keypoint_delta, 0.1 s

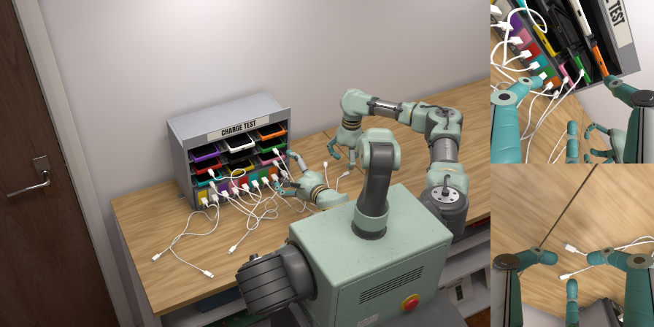R 294 1191 1361, 0 100 0, -84 0 -54, 47, tips 0 -32 133, 28 16 132, -27 16 132. L 102 1102 1220, -43 23 87, -10 -97 20, 104, tips 0 62 147, 51 -29 147, -51 -30 147. Base. Camera 1253, -2 66 75, 100 3 0

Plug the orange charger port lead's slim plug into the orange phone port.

R508509506503500505496500499t500500500i500500500m500500500 L467494449556494521551508513t500501500i504498499m496498499 B500500500
